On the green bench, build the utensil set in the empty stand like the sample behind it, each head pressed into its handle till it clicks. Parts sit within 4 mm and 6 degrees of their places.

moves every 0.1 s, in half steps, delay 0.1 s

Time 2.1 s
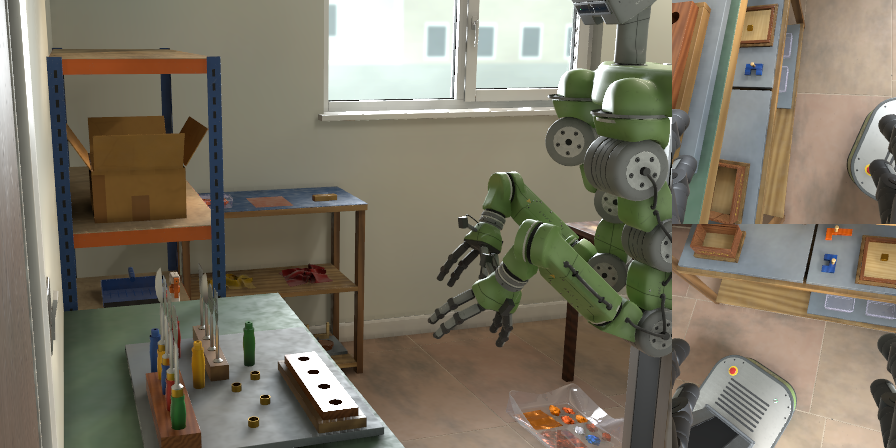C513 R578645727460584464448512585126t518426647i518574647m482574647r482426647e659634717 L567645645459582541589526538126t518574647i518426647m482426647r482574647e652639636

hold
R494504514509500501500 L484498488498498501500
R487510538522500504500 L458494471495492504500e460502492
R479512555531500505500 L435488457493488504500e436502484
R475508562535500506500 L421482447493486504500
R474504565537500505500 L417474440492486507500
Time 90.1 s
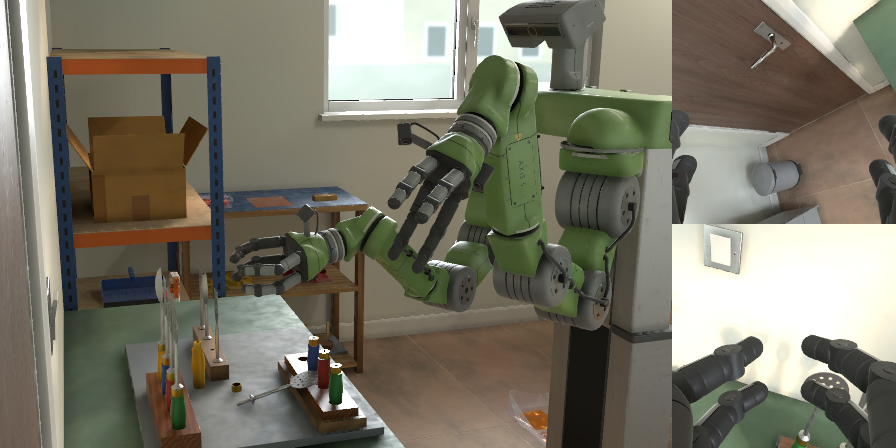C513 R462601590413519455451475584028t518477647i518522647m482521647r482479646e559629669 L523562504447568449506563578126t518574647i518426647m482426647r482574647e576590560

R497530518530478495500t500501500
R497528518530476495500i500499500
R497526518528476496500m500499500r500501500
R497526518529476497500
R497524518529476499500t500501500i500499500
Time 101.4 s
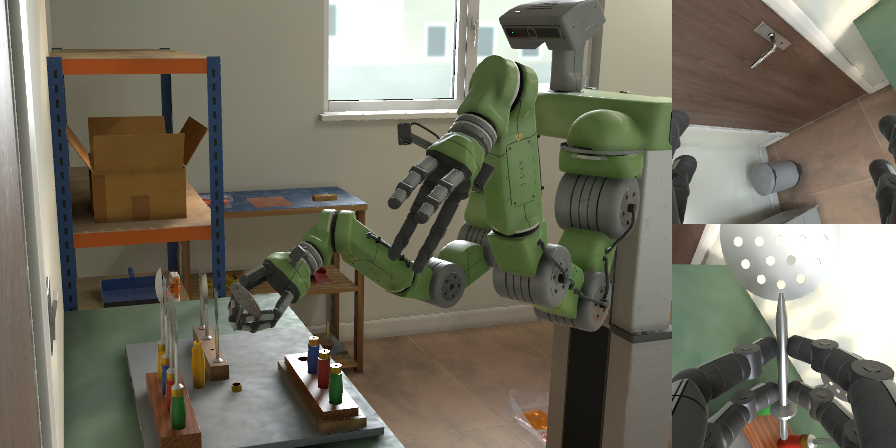C513 R460618591432542441430439537003t518490647i518509647m482508647r482489646e555629673 L523562504447568449506563578126t518574647i518426647m482426647r482574647e576590560

R516474483471524501500
R516476483471524501500
R516476483471524501500
R517474482471524503500
R517470482470522503500
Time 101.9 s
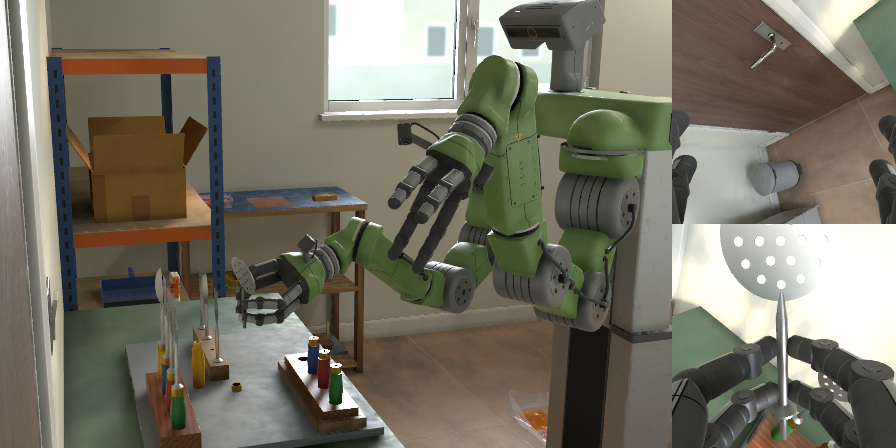C513 R463612587420529447440451564003t518490647i518509647m482508647r482489646e558631671 L523562504447568449506563578126t518574647i518426647m482426647r482574647e576590560

R519470480470522503500
R518470478470522503500
R520470477470522503500
R520468475468522506500
R521464473468520506500
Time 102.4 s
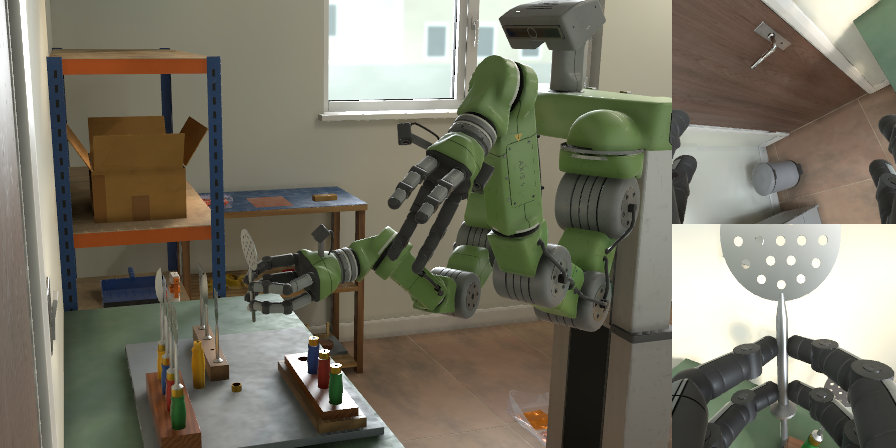C513 R468604580410513458456470585003t518490647i518509647m482508647r482489646e561632665 L523562504447568449506563578126t518574647i518426647m482426647r482574647e576590560

R523460468468518504500
R524456463467516502500r500508497
R521460458468510499500
R515466460474506498500
R507480477485502498500
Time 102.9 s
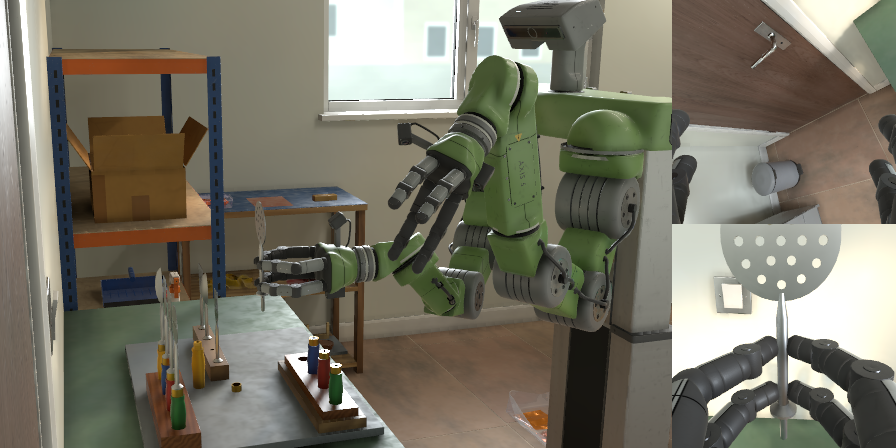C513 R473593569405501470470498595003t518490647i518509647m482508647r482489646e562627651 L523562504447568449506563578126t518574647i518426647m482426647r482574647e576590560

R503492495
hold
hold
hold
hold
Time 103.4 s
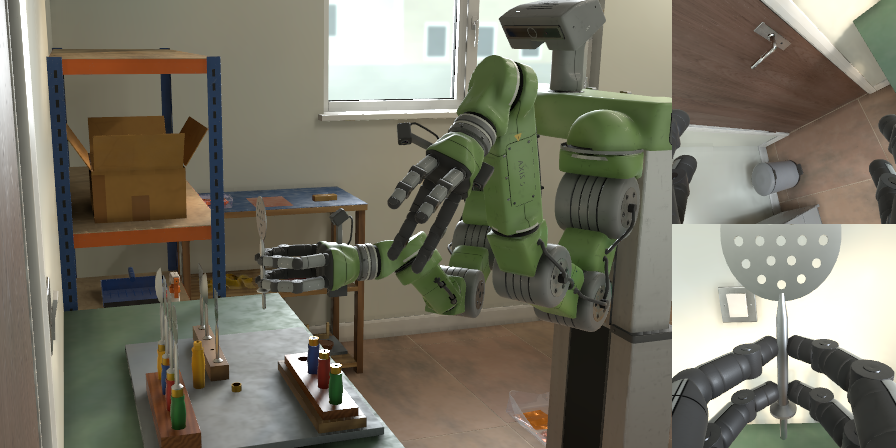C513 R473592568405500470470500595003t518490647i518509647m482508647r482489646e562626650 L523562504447568449506563578126t518574647i518426647m482426647r482574647e576590560

B498498500
B492492500
B482482500
B472473500
B464465499
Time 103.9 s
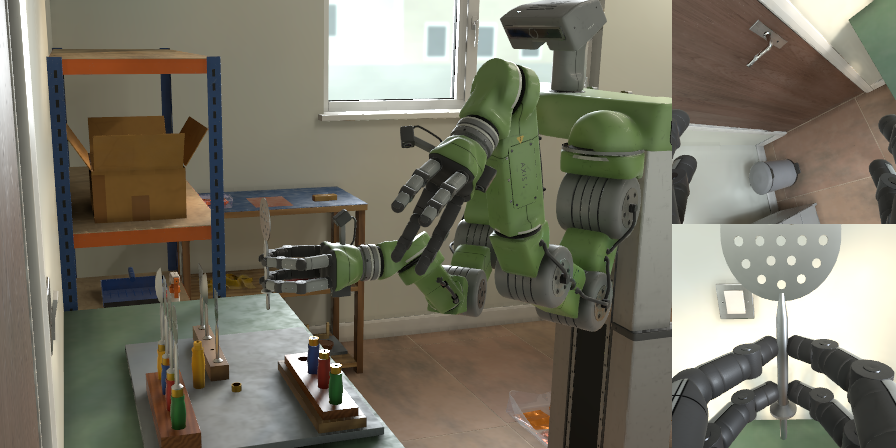C513 R475594572405501470470499595003t518490647i518509647m482508647r482489646e564626655 L525564508448569450506562578126t518574647i518426647m482426647r482574647e579590565

B459460499
B455456499
R500500500 B454455499
B455456499
B458459499
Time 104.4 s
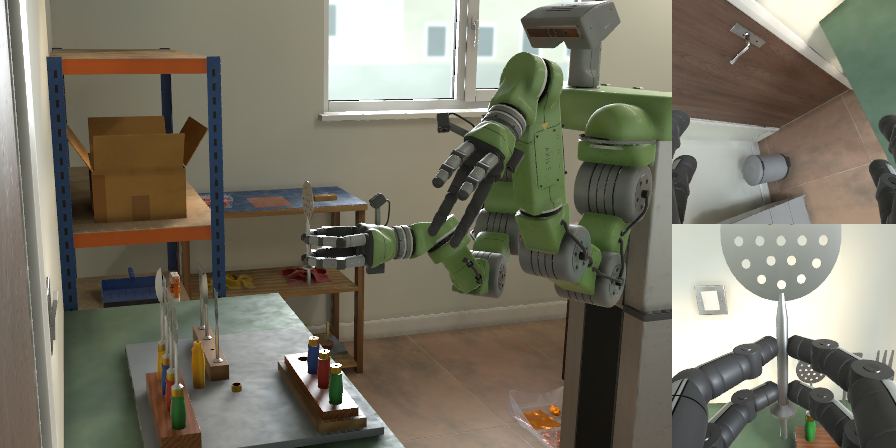C513 R493592606405500470470500595003t518490647i518509647m482508647r482489646e582626688 L543562542447568449506563578126t518574647i518426647m482426647r482574647e596590597

B463464499
B470471499
B479479500
B488488500
hold
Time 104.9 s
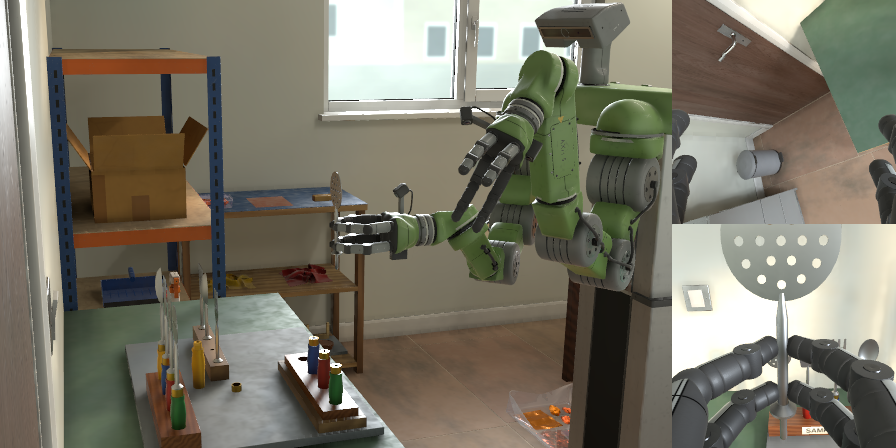C513 R502592625405500470470500595003t518490647i518509647m482508647r482489646e591626705 L552561561447568449506563577126t518574647i518426647m482426647r482574647e605590615

hold
hold
hold
hold
hold
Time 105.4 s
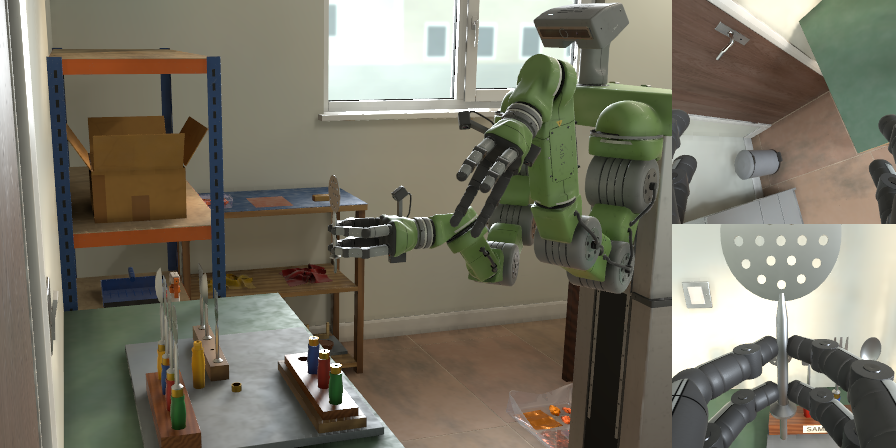C513 R501593622405500470470500595003t518490647i518509647m482508647r482489646e591626705 L551563558447568450506562578126t518574647i518426647m482426647r482574647e605590615

hold
hold
hold
Rt500509496i500486494m500492497r500507498
hold
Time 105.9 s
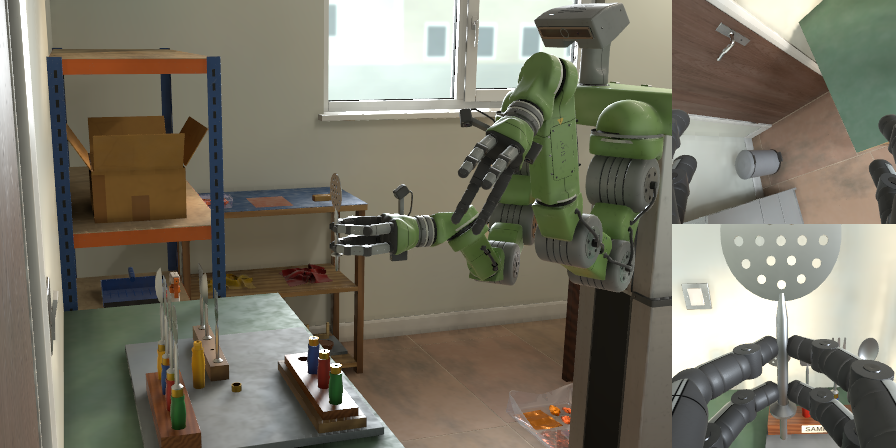C513 R502593623405500470470500595003t518490647i518509647m482508647r482489646e591626705 L551562559447568449506563578126t518574647i518426647m482426647r482574647e605590615

R504502505 L504502507
R504514505e499516498 L504514507e497518499
R501530504e499532498 L502528506e497532497
R501542502e497542499 L501540502e497542499
R501550502e500544500 L500550500e499550498
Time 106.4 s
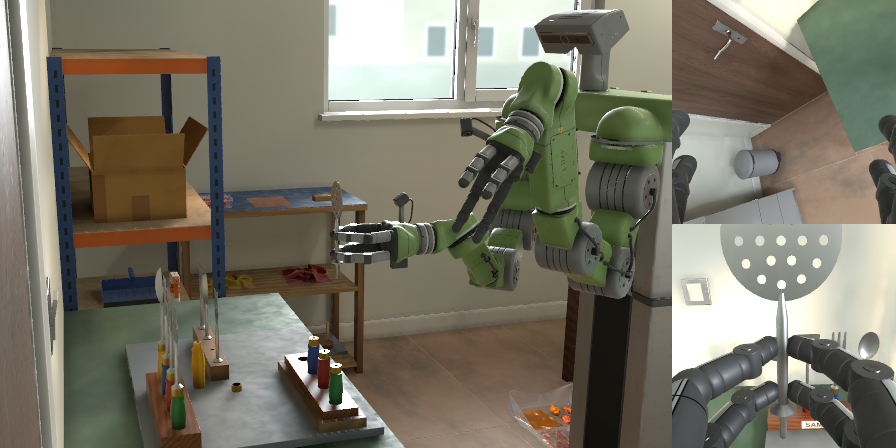C513 R502597624405500470470500595003t518490647i518509647m482509647r482489647e591630706 L552567560447568449506563578126t518574647i518426647m482426647r482574647e605594615

R501550502e500546500 L501550502e499552498
R503544503e500546500 L503544503e497548499
R504540505e499544498 L504540505e497544499
R503540503e499542498 L504540505e497544499
R501542502e497542499 L501542504e497546499
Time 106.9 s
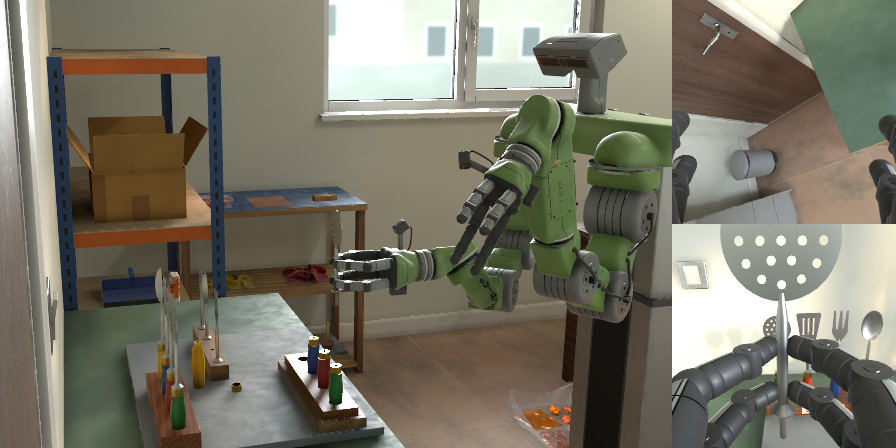C513 R502610624405500470470500595003t518490647i518509647m482509647r482489647e591642706 L552580559447568449506563578126t518574647i518426647m482426647r482574647e605606615

R501542502e497542499 L501544502e497544499
R501540504e497542499 L501540502e499542498
R501538504e499542498 L501538504e499542498
R501540504e499542498 L504540505e499544498
R501542504e499542498 L503540503e499544498
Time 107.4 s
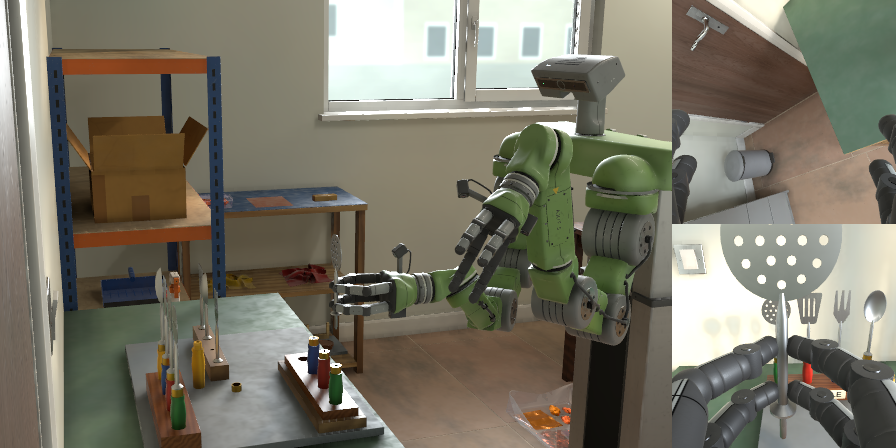C513 R502622623405500470470500595003t518490647i518509647m482509647r482489647e591654706 L552592559447568449506563578126t518574647i518426647m482426647r482574647e605618615

R501540504e499540498 L501538504e499540498
R503530501e499536496 L501530504e497532499
R503516501e498526494 L501518504e497520499
hold
R501498504
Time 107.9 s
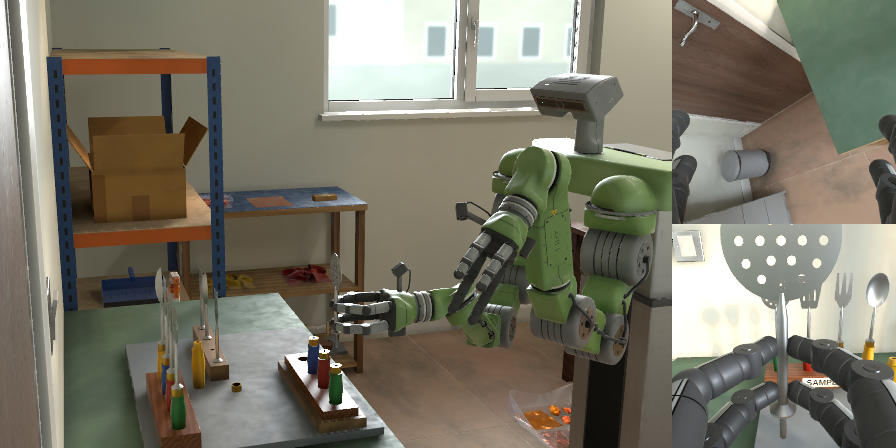C513 R502630623405500470470500595003t518490647i518509647m482509647r482489647e591664705 L551600559447568449506563578126t518574647i518426647m482426647r482574647e605627615

hold
hold
hold
R501512504502498499500
R502524506
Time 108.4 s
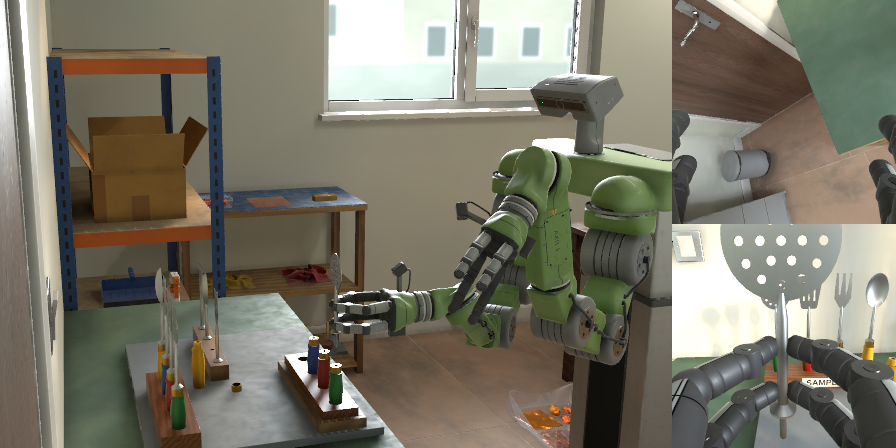C513 R502630623405500470470500595003t518490647i518509647m482509647r482489647e591664705 L552600560447568449506563578126t518574647i518426647m482426647r482574647e605627615

R502528506503498501500
R501524504
R501518504
R503512501
R503506501
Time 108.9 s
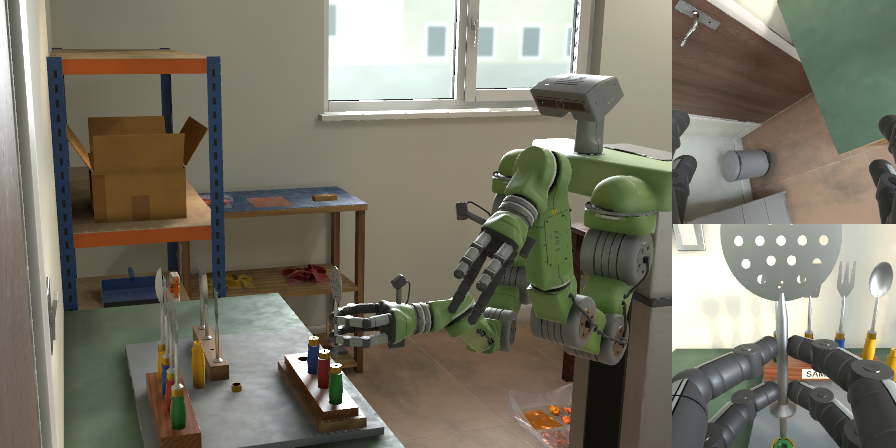C513 R502637624405500469469498595003t518490647i518509647m482509647r482489647e592667708 L552600560447568449506563578126t518574647i518426647m482426647r482574647e605627615

R501502504
R501500504
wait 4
R501498504r500508497
hold
hold
hold
R503500503
R503504503
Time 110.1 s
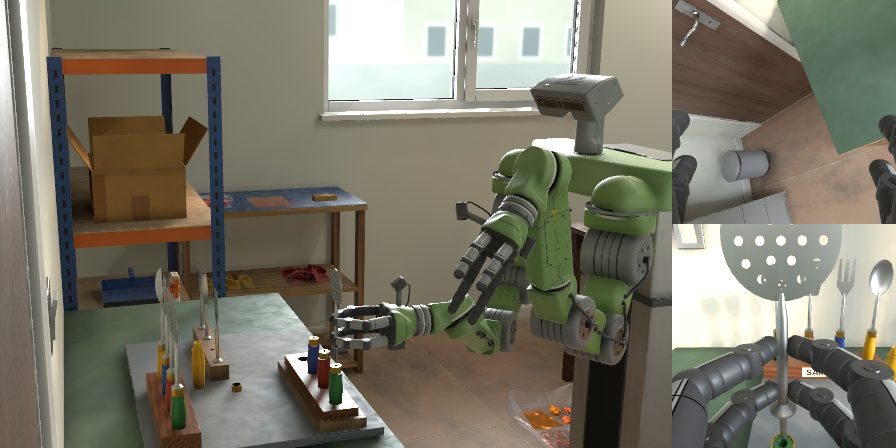C513 R502637624405500469469498595003t518490647i518509647m482509647r482489647e592667708 L552600560447568449506563578126t518574647i518426647m482426647r482574647e605627615

R503508503
R501510502
R501510502
R501508504
R501506504
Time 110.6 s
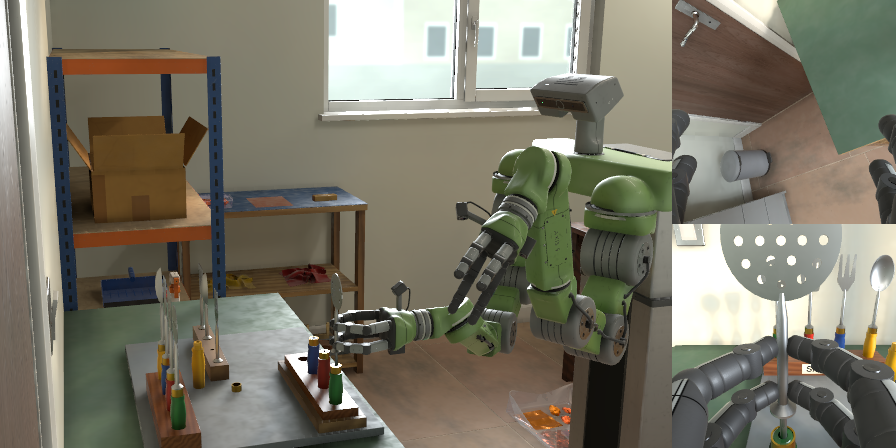C513 R502640624405500469469498595003t518490647i518509647m482509647r482489647e592668709 L552600560447568449506563578126t518574647i518426647m482426647r482574647e605627615

hold
hold
hold
R503516501
R501534502
